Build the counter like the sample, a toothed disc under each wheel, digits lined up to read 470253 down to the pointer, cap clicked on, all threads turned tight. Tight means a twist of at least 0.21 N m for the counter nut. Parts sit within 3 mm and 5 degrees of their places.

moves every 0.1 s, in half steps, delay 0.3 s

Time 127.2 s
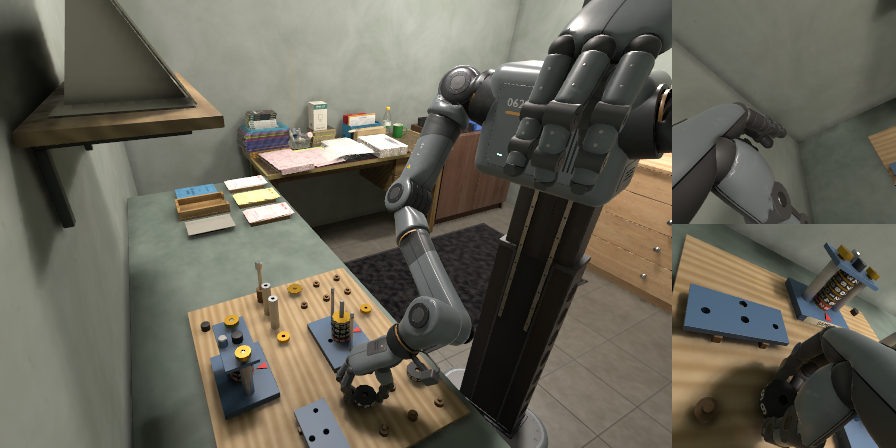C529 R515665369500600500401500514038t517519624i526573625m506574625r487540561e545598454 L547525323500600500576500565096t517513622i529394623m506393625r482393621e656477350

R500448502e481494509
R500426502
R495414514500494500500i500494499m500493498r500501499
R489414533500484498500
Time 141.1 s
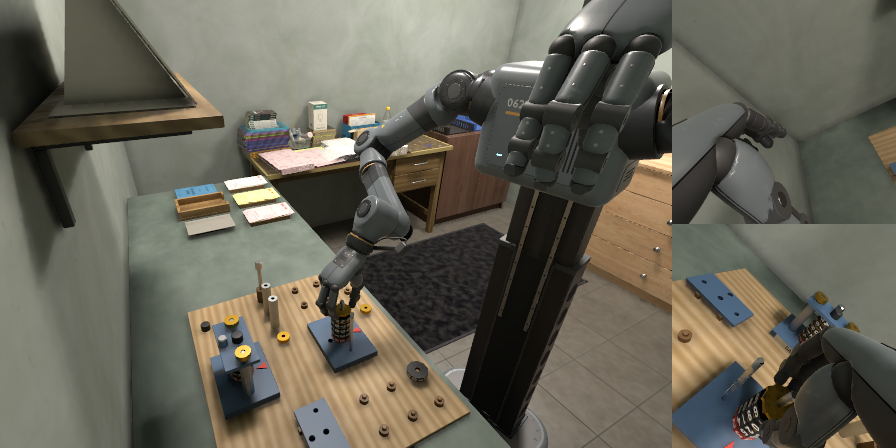C529 R503643407500600500422500438039t518516624i526572625m506572625r486543556e527583512 L547525323500600500576500565096t517513622i529394623m506393625r482393621e656477350

Rt499495500r500499505
Rr500499505
Rm500501500r500499505
Rr500499505
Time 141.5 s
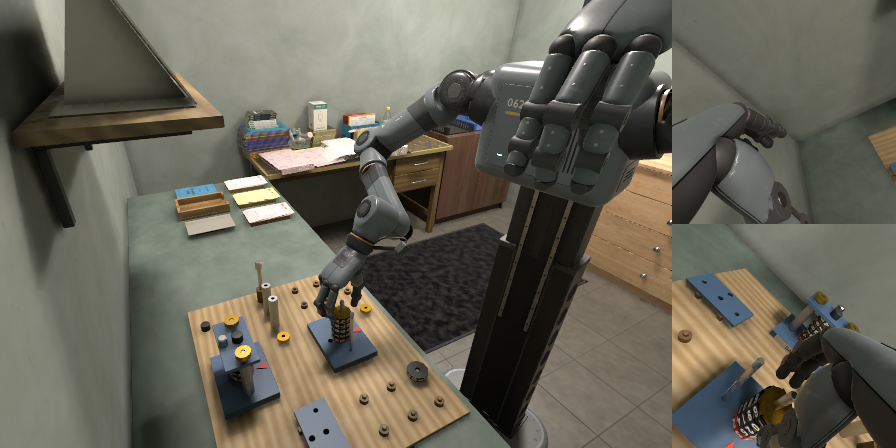C529 R503643407500600500422500438055t517510624i527581625m506582625r487542560e527583512 L547525323500600500576500565096t517513622i529394623m506393625r482393621e656477350

hold
R500498500t500501500
hold
hold
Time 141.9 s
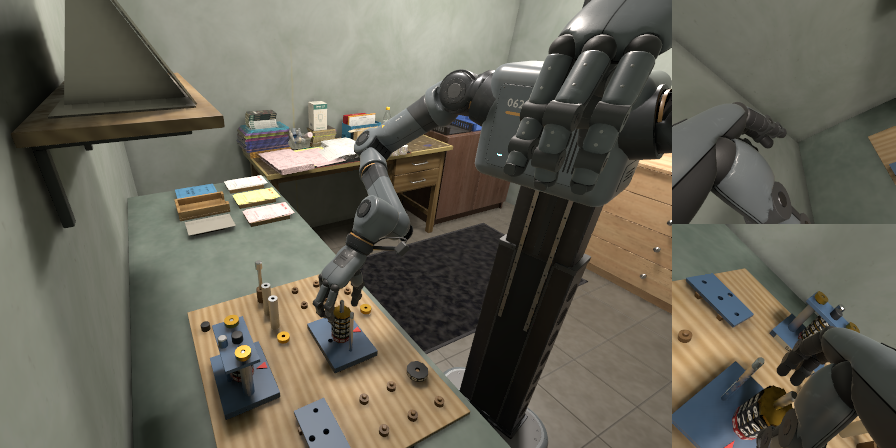C529 R503643407500600500422500438059t517509624i527584625m506584624r487541566e527583512 L547525323500600500576500565096t517513622i529394623m506393625r482393621e656477350

R500488500
R500470500
R502446500
R504424498e480470502
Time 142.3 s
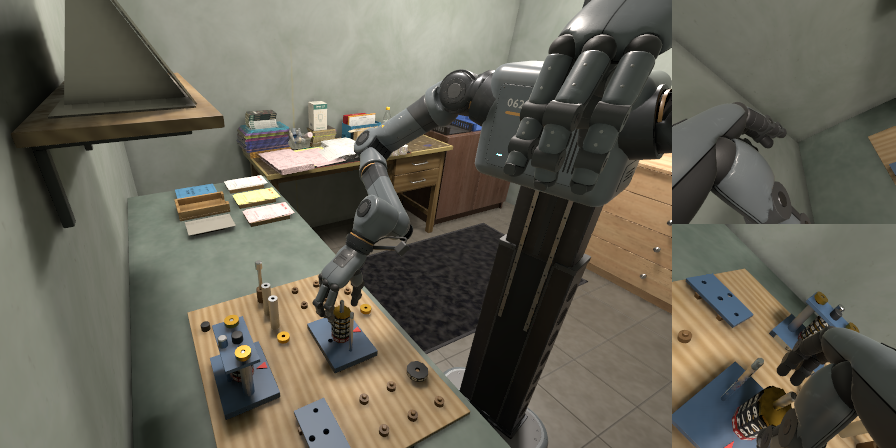C529 R503643407500600500422500438058t517509624i527584625m506584624r487540567e527582513 L547525323500600500576500565096t517513622i529394623m506393625r482393621e656477350

R525434488502504500500e483486487
R557468468502508500500e497524460
R580504452500510500500e513552441
R588530447500512500500e523562432
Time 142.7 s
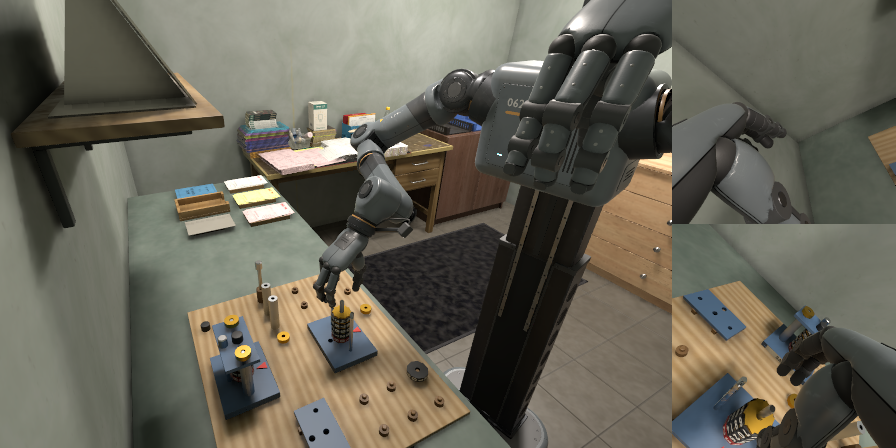C529 R504630406500600500421499438058t517509624i527584625m506584624r487540567e525579513 L547525323500600500576500565096t517513622i529394623m506393625r482393621e656477350

R592546447500514498500e532564426
R592550447500514500500e538558425
R588552451500512500500
R584556454500510500500
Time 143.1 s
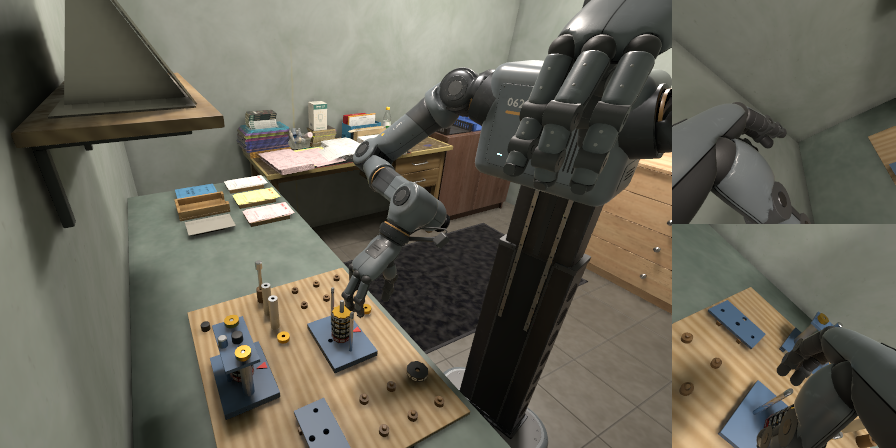C529 R521632396500600500416500445058t517509624i527584625m506584624r487540567e527587502 L547525323500600500576500565096t517513622i529394623m506393625r482393621e656477350

R567562463500508500500
R542570475500506500500
R521568488e517512485
R508554497498500498500e506504496
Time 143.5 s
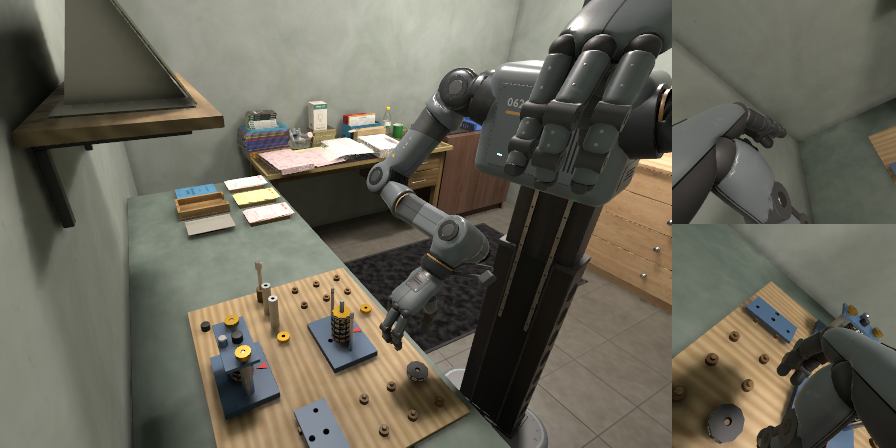C529 R540644386500600500412500453058t517509624i527584625m506584624r487540567e536599486 L547525323500600500576500565096t517513622i529394623m506393625r482393621e656477350

R500532500
hold
R500502502
hold
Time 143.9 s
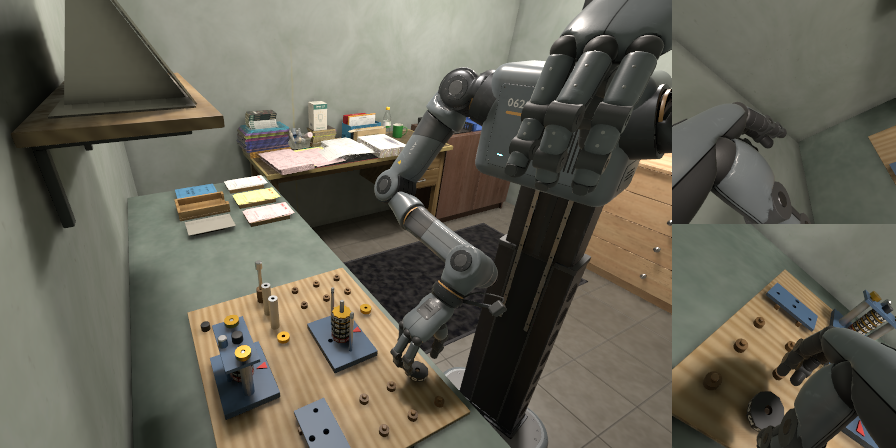C529 R544657383500600500411500454058t517509624i527584625m506584624r487540567e541602481 L547525323500600500576500565096t517513622i529394623m506393625r482393621e656477350

R500500500
hold
hold
hold
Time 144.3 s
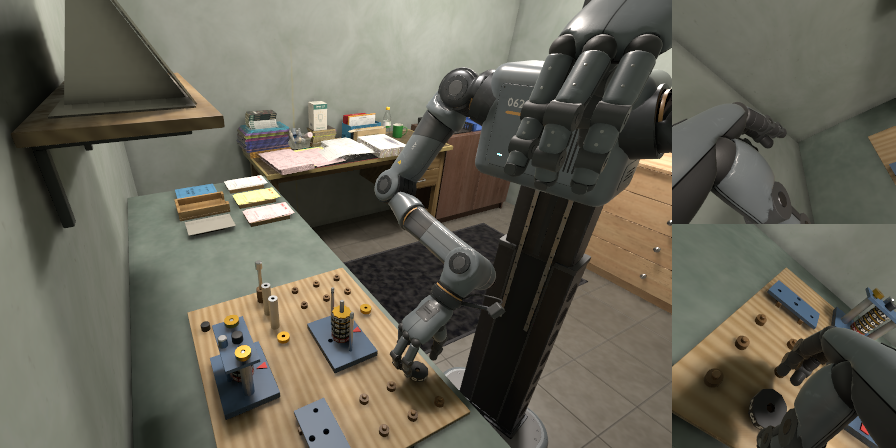C529 R544658383500600500411500454058t517509624i527584625m506584624r487540567e541602482 L547525323500600500576500565096t517513622i529394623m506393625r482393621e656477350

R500500498
hold
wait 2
R500514502t500503500i500497500m500497500
R500530504500498500500t500505500i500495500m500495500
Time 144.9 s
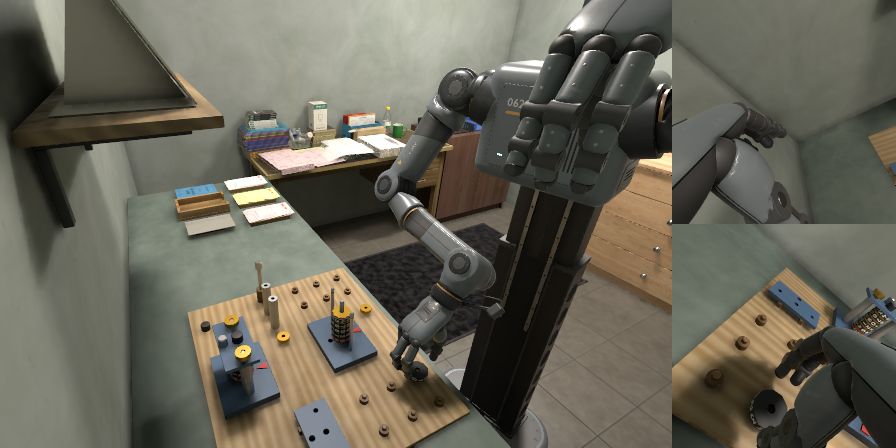C529 R544658383500600500411500454058t517509624i527584625m506584624r487540567e541602482 L547525323500600500576500565096t517513622i529394623m506393625r482393621e656477350

R500532504m500495500
R500524502500498500500t500504500i500495500m500495500
R500514500t500504500i500495500m500495500
Rt500504500i500495500m500495500
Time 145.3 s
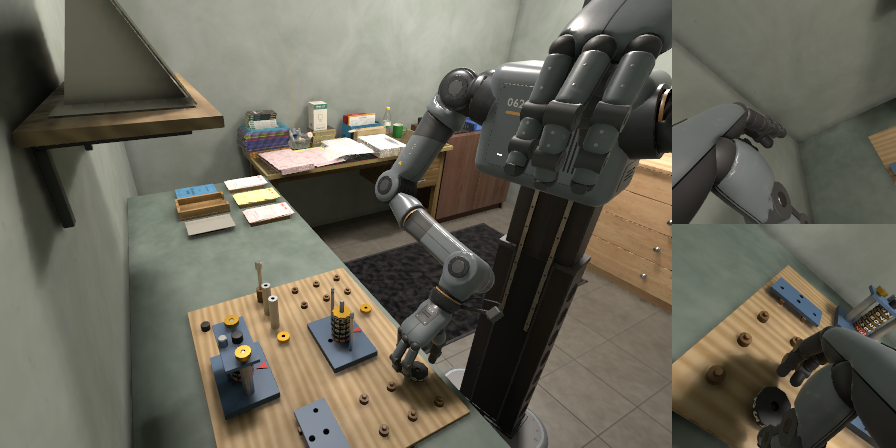C529 R544661383500600500411500454054t517512624i527582625m506582624r487540567e542602482 L547525323500600500576500565096t517513622i529394623m506393625r482393621e656477350

Rt500504500i500495500m500495500
Rt500504500i500495500m500495500
Rt500499500i500498500m500499500
Rt500505499m500499499r500500499
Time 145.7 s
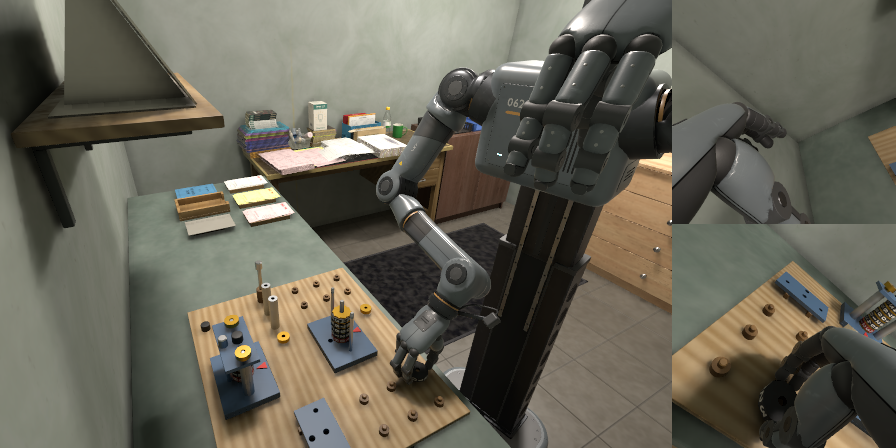C529 R544665384500600500412500453043t517516624i526576625m506576624r487540567e542603482 L547525323500600500576500565096t517513622i529394623m506393625r482393621e656477350

Rt501511498i500497499m500497498r500500497
Rt501515498i500495499m500495499
Rt501513498m500494499r500500497
Rt501513498i499493499m500493499r500500497
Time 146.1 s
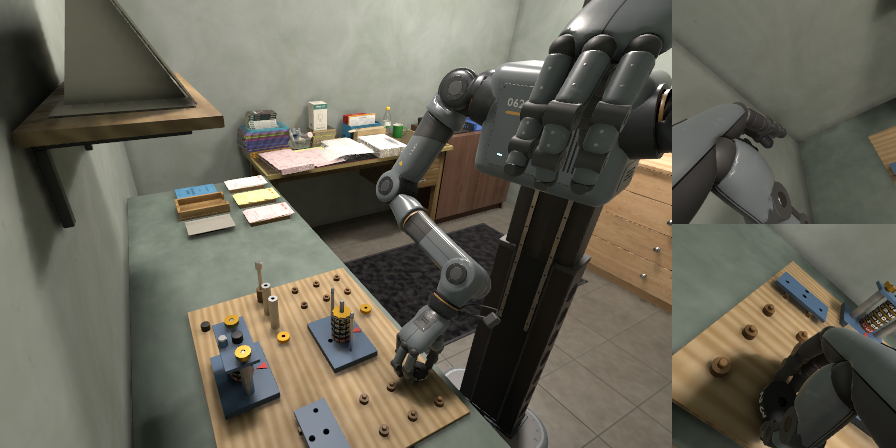C529 R544665384500600500412500453040t517517624i526574625m506574624r487540566e542603482 L547525323500600500576500565096t517513622i529394623m506393625r482393621e656477350

Rm500492498r500500497
R502494500r500500497
R502486500r500500497
R500474500
